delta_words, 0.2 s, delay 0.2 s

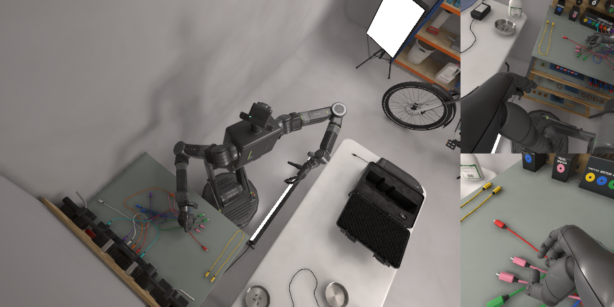R -10 1676 409, 53 84 -10, -41 15 -90, 10, tips 18 29 107, 17 65 108, 6 43 75, -10 40 66, -21 39 60. L 542 1462 699, -68 66 31, 18 -27 95, 96, tips 15 12 123, 21 -106 124, 4 -106 125, -13 -107 122, -28 -104 102. Base. Camera 1720, 11 87 48, 99 -13 0

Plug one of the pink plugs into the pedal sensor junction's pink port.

R right 6 down 4 near 4 cw 1 open 1t500500500i500500500m500500499r500500499l500500500 L right 0 B500500500
